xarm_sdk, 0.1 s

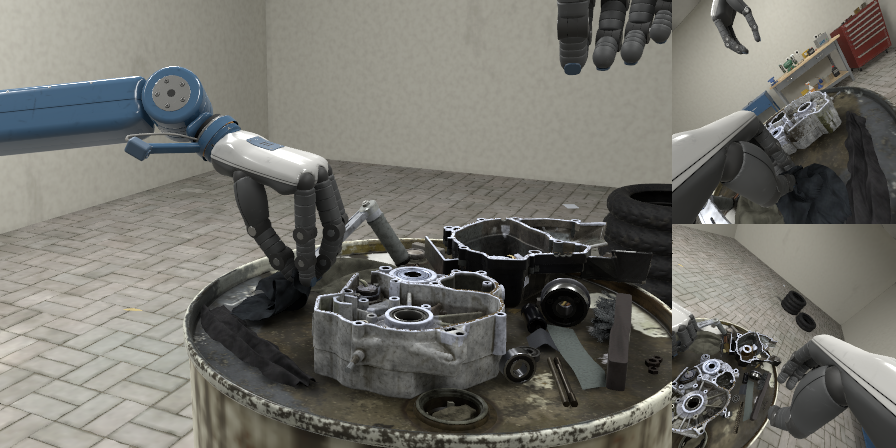R 598 -470 333, 0 0 -100, 100 0 0, 42, tips 21 35 177, 30 99 178, 6 98 178, -18 99 173, -39 103 155. L 668 -149 53, 2 -31 -95, -5 95 -31, 0, tips 19 -49 176, 30 -69 177, 6 -68 177, -18 -70 173, -39 -73 155. Camera -120 -595 366, 86 44 -27, 46 -89 0
right.set_servo_cartesian([598.2, -469.7, 333.4, -179.9, -0.2, 90.0])
right.set_gripper_position(264)
right.move_thumb(21.4, 34.7, 176.7)
right.move_index(29.6, 98.6, 178.0)
right.move_middle(5.9, 98.4, 177.9)
right.move_ring(-17.6, 99.4, 172.7)
right.move_little(-39.3, 102.7, 155.1)
left.set_servo_cartesian([668.2, -149.2, 52.6, -161.7, -0.1, -176.7])
left.set_gripper_position(0)
left.move_thumb(18.9, -49.2, 175.5)
left.move_index(29.5, -68.8, 177.5)
left.move_middle(6.0, -67.8, 177.4)
left.move_ring(-17.7, -69.9, 173.0)
left.move_little(-39.4, -73.3, 154.6)

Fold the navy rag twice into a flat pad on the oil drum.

right.set_servo_cartesian([598.1, -469.8, 333.3, -179.9, -0.1, 90.0])
right.move_thumb(21.4, 34.4, 176.7)
right.move_index(29.6, 98.5, 177.4)
right.move_ring(-17.6, 99.3, 172.7)
right.move_little(-39.2, 102.5, 155.0)
left.set_servo_cartesian([671.1, -134.2, 54.1, -158.1, -0.3, -176.7])
left.move_thumb(22.6, -61.6, 172.4)
left.move_index(28.7, -61.0, 175.0)
left.move_middle(6.5, -65.6, 175.9)
left.move_ring(-17.7, -70.5, 172.7)
